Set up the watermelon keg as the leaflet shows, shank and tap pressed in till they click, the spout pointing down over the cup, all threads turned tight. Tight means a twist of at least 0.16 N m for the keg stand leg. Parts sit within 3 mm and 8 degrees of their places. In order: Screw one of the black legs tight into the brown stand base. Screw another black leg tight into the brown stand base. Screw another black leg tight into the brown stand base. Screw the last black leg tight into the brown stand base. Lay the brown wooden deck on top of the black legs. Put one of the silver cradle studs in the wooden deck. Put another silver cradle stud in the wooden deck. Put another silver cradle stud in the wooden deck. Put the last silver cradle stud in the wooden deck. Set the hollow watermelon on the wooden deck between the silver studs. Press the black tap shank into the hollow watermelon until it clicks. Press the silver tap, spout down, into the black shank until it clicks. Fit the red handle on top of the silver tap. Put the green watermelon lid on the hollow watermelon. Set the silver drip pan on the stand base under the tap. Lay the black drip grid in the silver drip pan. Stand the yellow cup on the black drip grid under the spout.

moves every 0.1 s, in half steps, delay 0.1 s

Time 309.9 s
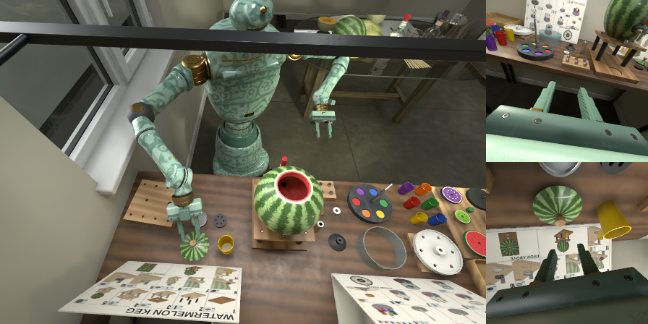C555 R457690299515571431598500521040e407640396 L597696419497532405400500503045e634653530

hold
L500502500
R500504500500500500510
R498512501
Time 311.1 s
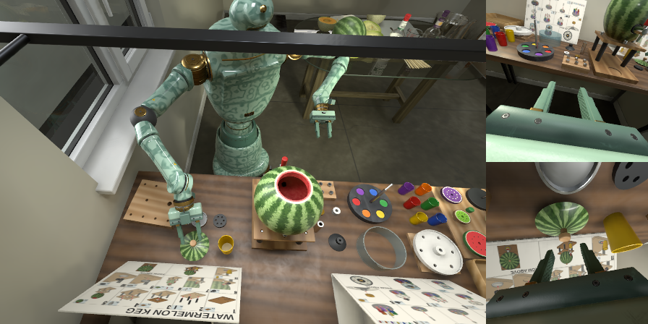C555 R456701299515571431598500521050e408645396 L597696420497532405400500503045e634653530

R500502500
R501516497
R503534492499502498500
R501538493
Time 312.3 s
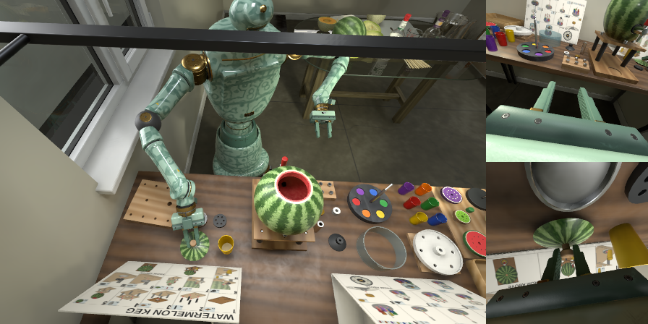C555 R456710298515570431598499520023e411649395 L597696420497532405400500503045e634653530

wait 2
R500480500500500500490
R501456502
R505430511
R511410519
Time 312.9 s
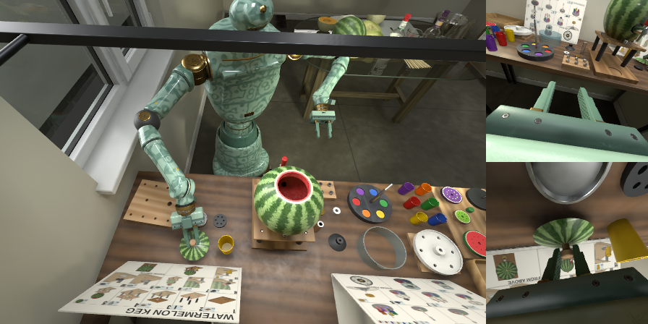C555 R456704298515571431598499520022e409645395 L597696420497532405400500503045e634653530

R522402519
R533402518
R542404516
R548406513
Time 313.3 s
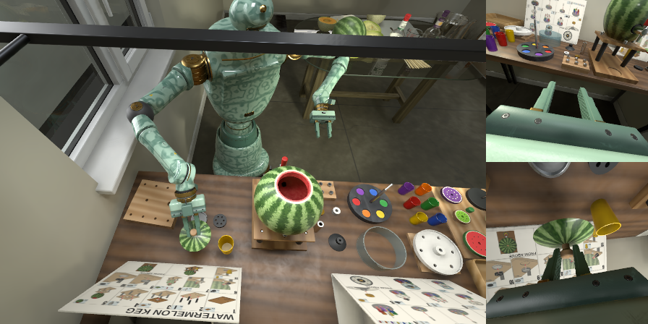C555 R462683302515570431598499521022e407637396 L597696420497532405400500503045e634653530

R553408511500498500500
R558408511
R560410510
R560412510499500498500
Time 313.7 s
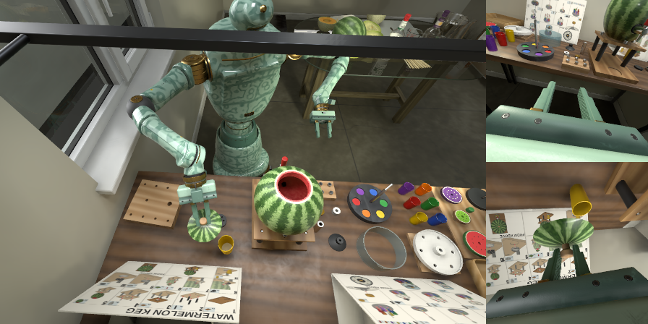C555 R474663305516571431598499522022e414628393 L597696420497532405400500503045e634653530

R561414509
R566418509
R570420509
R570420509
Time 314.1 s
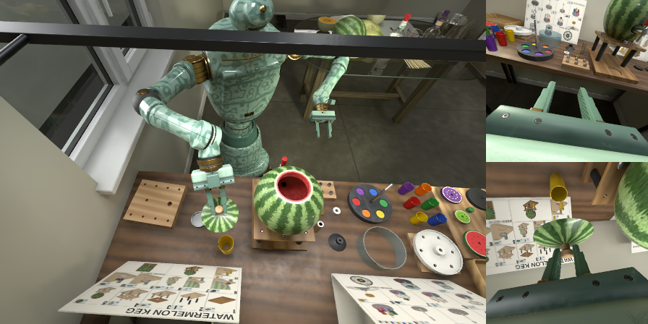C555 R486646307517571431598498522022e423621391 L597696420497532405400500503045e634653530

R570422509
R572424508
R578430512
R584438519
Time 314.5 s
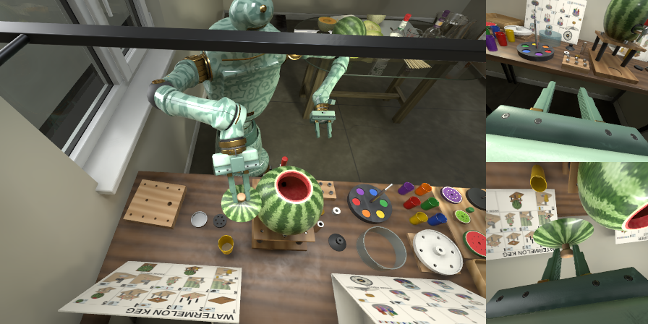C555 R505628309517571432598498522022e443609390 L597696420497532405400500503045e634653530

R589458525
R594480531499498498500
R591498535
R585508536
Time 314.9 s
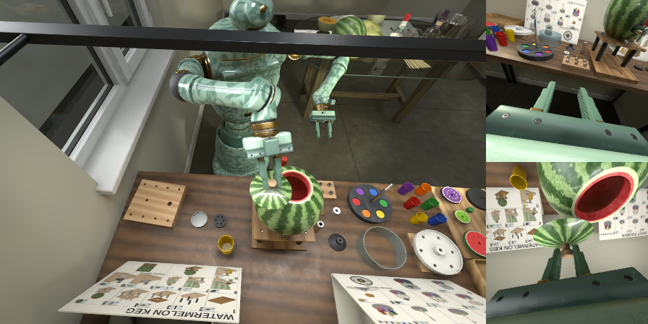C555 R525621315518571432597498523022e461605393 L597696420497532405400500503045e634653530

R564510530
R542506520
R518502509
hold
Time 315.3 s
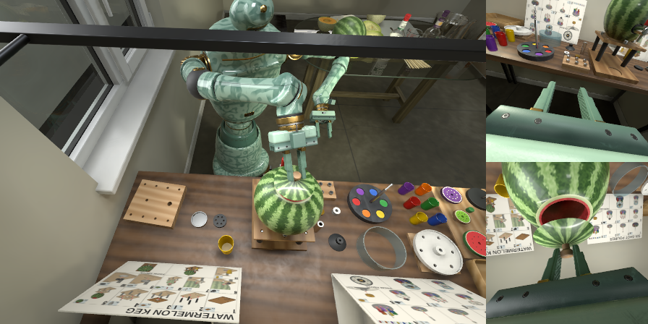C555 R538623320518571432597498523022e469605394 L597696420497532405400500503045e634653530

hold
hold
hold
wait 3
R500512504501498502500
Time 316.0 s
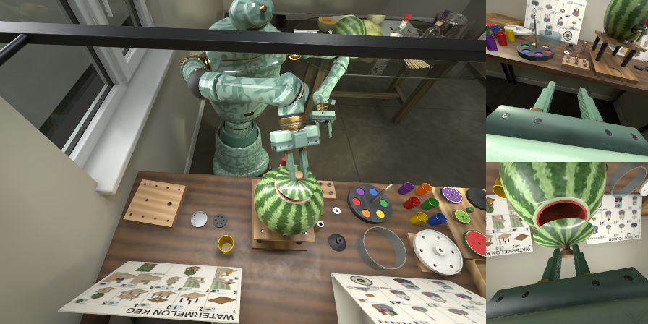C555 R538623320518571432597498523022e469605394 L597696420497532405400500503045e634653530

R500524509
R501526506501500502500
R500522504
R502518504
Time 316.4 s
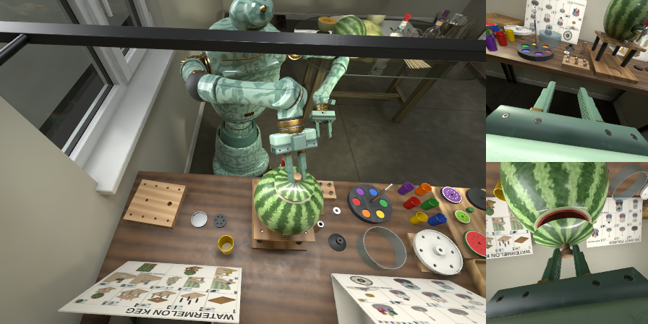C555 R538628321517572433597499524022e467607393 L597696420497532405400500503045e634653530

R499512503
R499510503
R498508501
R498504501
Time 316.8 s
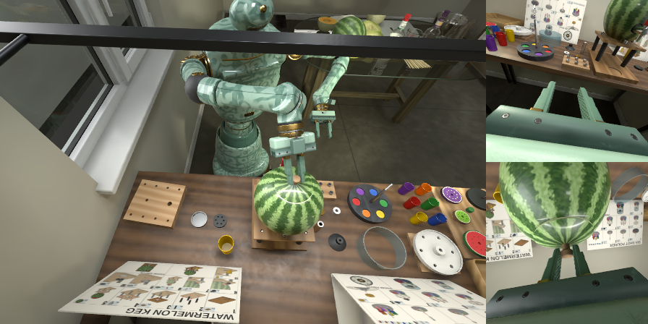C555 R538632322517572433597499524022e466608392 L597696420497532405400500503045e634653530

hold
hold
R501500502502500499523
hold
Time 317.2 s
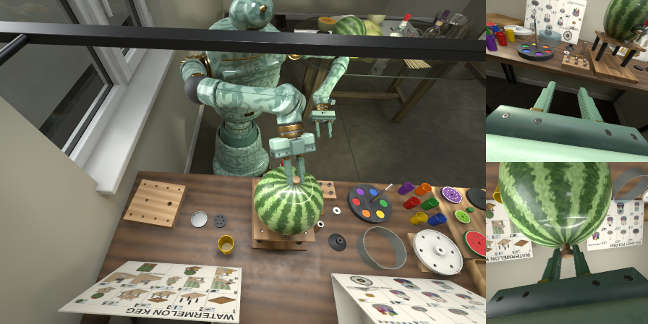C555 R538632322517572433597499524027e466608392 L597696420497532405400500503045e634653530

R498500501500500500500
R498498501
R498488501
R500468500
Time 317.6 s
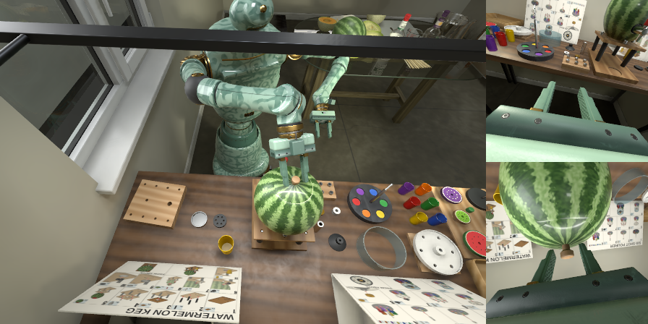C555 R538631322517572433597499524045e466608392 L597696420497532405400500503045e634653530

R484460514500506500538
R459464541502514499500
R437476558503522501500
R422490569503528501500
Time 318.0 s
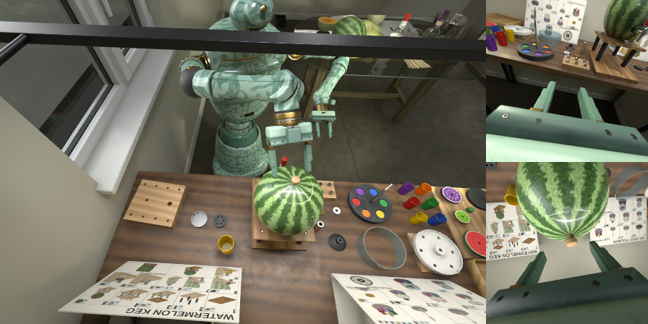C555 R530624329511573432599499514083e459601394 L597696420497532405400500504045e634653530

R416508566504534500500
R409526555506542499500e445486506
R408546538509548500500
R412564519509550500500
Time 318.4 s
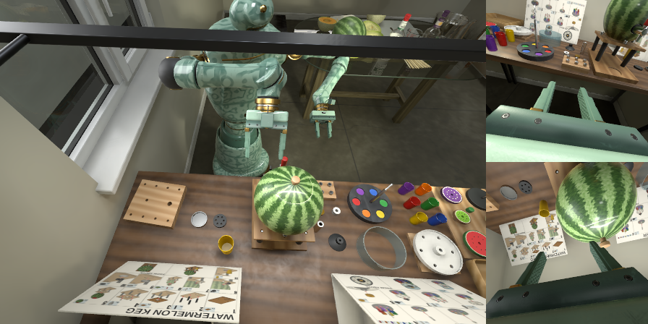C555 R511629341491575434599498484083e446597395 L597696420497532405400500503045e634653530

R417572506506550499500 L500498500
R419578500506548499500
R423582496506544499500
R430584491506540499500
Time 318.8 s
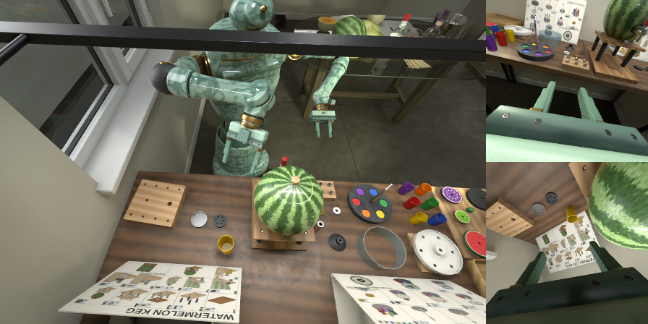C555 R494646341470578445587499451083e441602393 L597696420497532405400500503045e634653530

R436584486504534498500
R441584481504528498500
R442584480502524499500e476554482
R444584480502522499500
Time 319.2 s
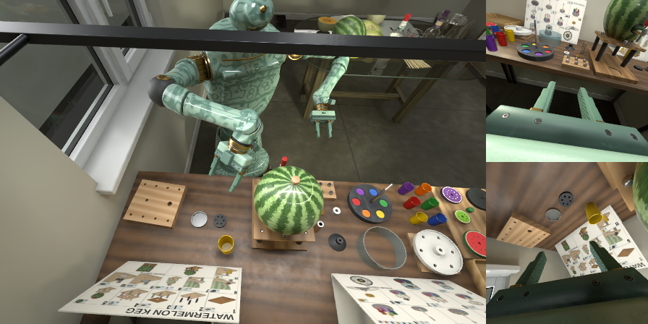C555 R480665336459580455573500432083e436613389 L597696420497532405400500503045e634653530

R446586479502520499500
R447586476502520499500
R447584476501520497500
R447584476501520497500
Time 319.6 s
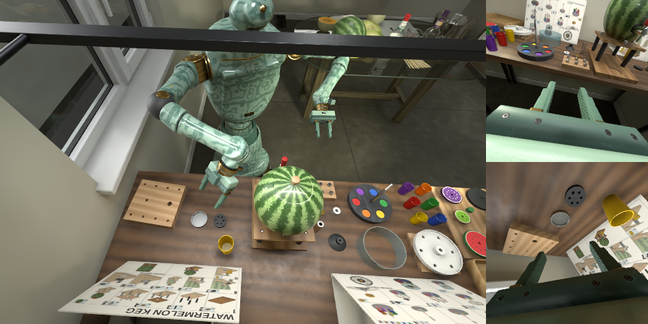C555 R468685331453581464561500421083e433624387 L597696420497532405400500503045e634653530

R447582476501520497500
R451578476501520497500
R459566479501516497500
R472546487499510498500e505524497
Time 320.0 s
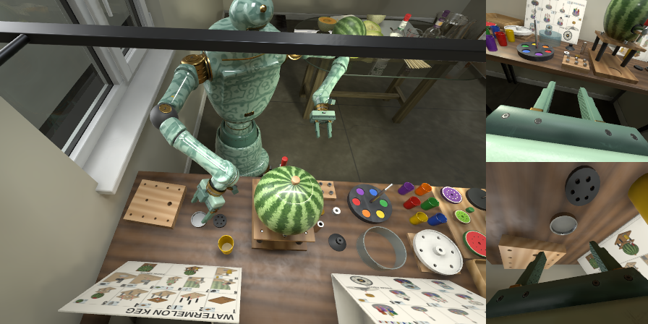C555 R458701326450582472549501413083e432633386 L597696420497532405400500503045e634653530

R483526492500506500500
hold
hold
hold
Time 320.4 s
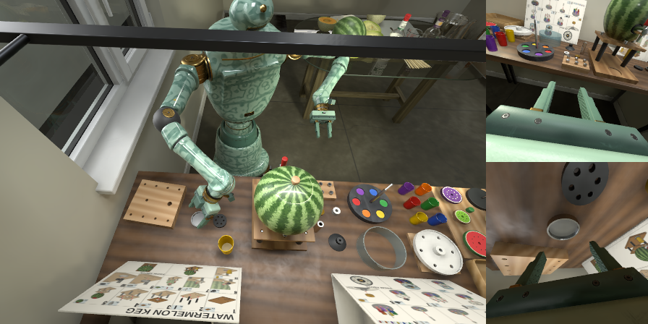C555 R455706324449582475545501411083e434637386 L597696420497532405400500503045e634653530

hold
R501510502499498498500
R503524503
R503534503499500498500
R503538503
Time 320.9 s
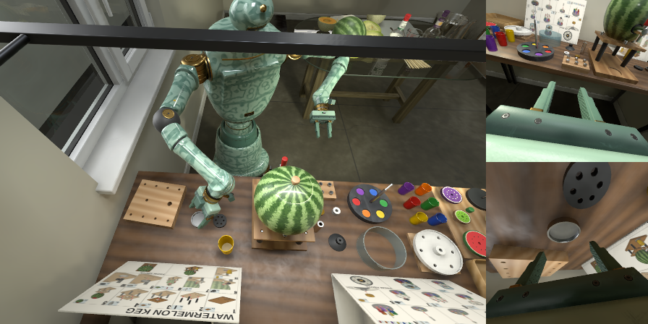C555 R456709324450582474546500411083e434639386 L597696420497532405400500503045e634653530

R503532501
R501522502
R500510500
hold
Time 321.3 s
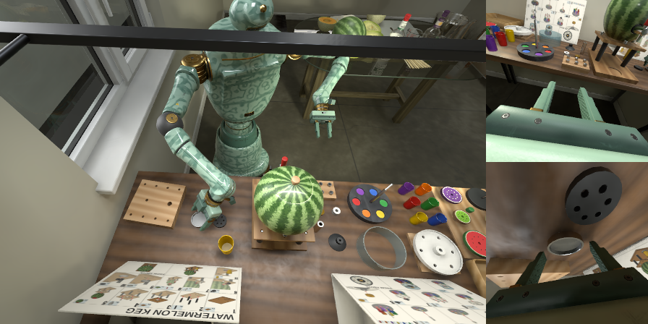C555 R456716325450582474546500411083e435643386 L597696420497532405400500503045e634653530

hold
R501500502500500500474
hold
hold
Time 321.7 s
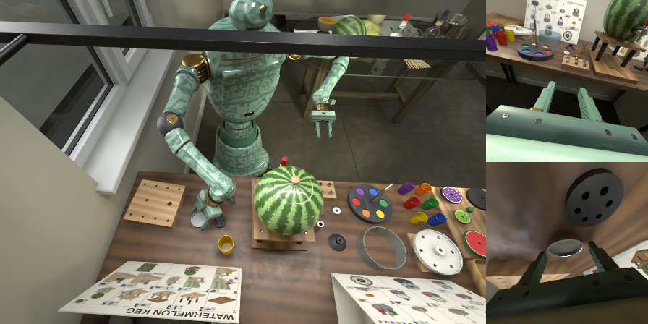C555 R456716325450582474546500411064e435643386 L597696420497532405400500503045e634653530

hold
R498498501500500500493
R498498501500500500504
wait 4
R501478502
R504458509500498500500
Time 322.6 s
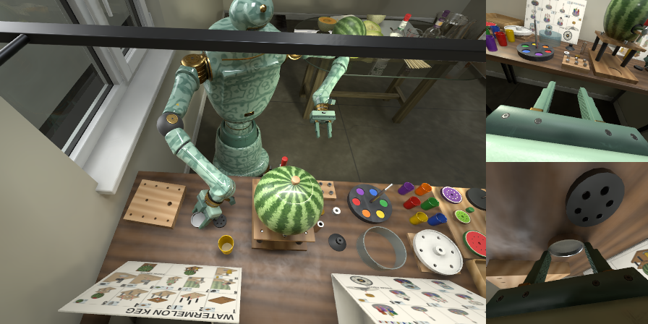C555 R456716325450582474546500411064e435643386 L597696420497532405400500503045e634653530

R522450534500490500500
R543452559500484500500
R560458573500480500500
R567468579500478500500
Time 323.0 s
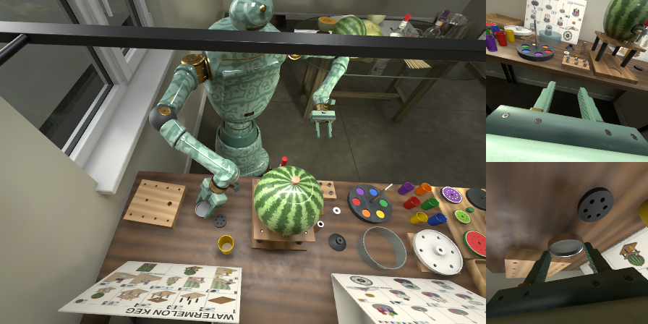C555 R465704336453582467556499417064e431633387 L597696420497532405400500503045e634653530

R576480577502476499500
R580486573503474501500
R586492571501470502500
R588496567500468500500
